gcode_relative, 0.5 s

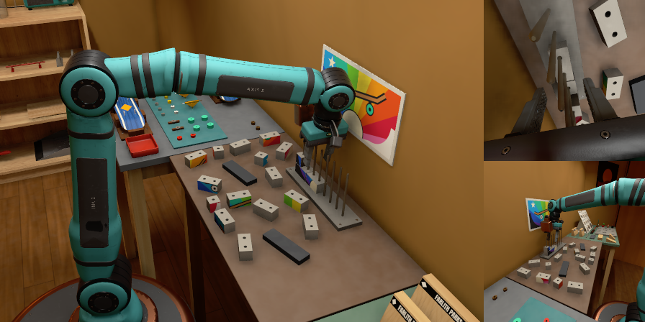R 623 -194 99, 4 21 -98, -98 17 0, 50. Camera -141 -1042 801, 45 72 -53, 85 -53 0

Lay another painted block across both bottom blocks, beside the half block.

G91 G1 X-54.9 Y39.2 Z51.2 A-6.1 B1.2 C24.0 S50.1
